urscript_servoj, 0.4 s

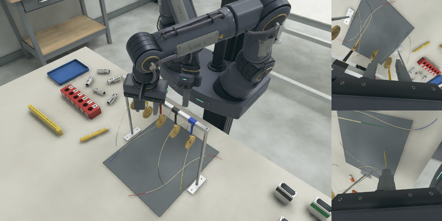R joints -52 33 6 128 -66 28 6, 299 73 997, 38 20 -90, -86 -28 -42, 0. L joints -14 35 7 71 -13 83 -125, 510 88 1136, -10 -16 -98, 53 -84 8, 42. Torso joints 576. Base. Camera 845 476 1654, -51 -47 -72, -68 73 0
servoj([-0.9149, 0.5740, 0.1019, 2.2362, -1.1471, 0.4952, 0.0999]) # right
rq_move(255) # right
servoj([-0.2359, 0.6178, 0.1294, 1.2373, -0.2195, 1.4548, -2.1793]) # left
rq_move(157) # left
set_torso([0.576])
set_base([0.000, 0.000, 0.0000])

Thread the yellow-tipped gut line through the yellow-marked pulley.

servoj([-0.7370, 0.4314, 0.1946, 2.2308, -1.1973, 0.5326, -0.6421]) # right
set_base([0.000, 0.000, -0.0002])
